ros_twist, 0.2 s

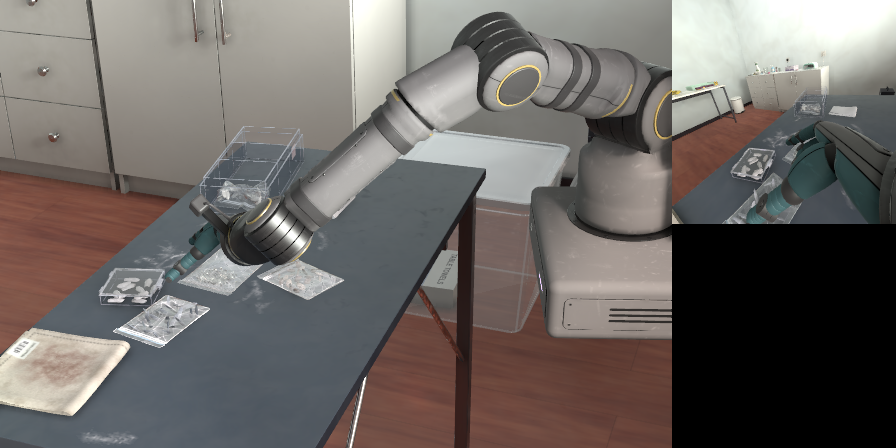R 638 100 99, 80 -8 -60, -10 -100 0, 60, tips 13 -10 103, 13 89 104, 5 37 62. Base. Camera 312 1308 754, 9 -89 -45, -100 -9 -3

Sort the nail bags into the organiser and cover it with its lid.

twist: {linear: {x: 0.013, y: 0.011, z: -0.059}, angular: {x: -0.01, y: -0.02, z: 0.00}}
gripper: {position: 0.060}
thumb: {thumb_x: 0.000, thumb_y: 0.000, thumb_z: 0.000}
index: {index_x: 0.000, index_y: 0.000, index_z: 0.000}
middle: {middle_x: 0.000, middle_y: 0.000, middle_z: 0.000}
cmd_vel: {linear: {x: 0.000, y: 0.000}, angular: {z: 0.00}}
